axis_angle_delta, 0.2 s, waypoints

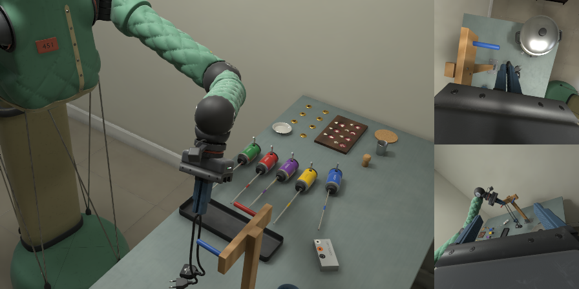R 688 -556 1378, 77 64 -7, 55 -71 -44, 110. L 964 -172 1239, 22 -39 -89, -97 -17 -17, 5. Camera 1566 -798 2051, -54 60 -59, 72 70 5

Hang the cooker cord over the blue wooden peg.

right position: -0.2 0.1 0.2; rotation: -0.66 -0.71 -0.23 0.2
left position: 0.7 -2.9 0.0; rotation: 0.47 -0.40 0.79 0.7; gripper: 0.0
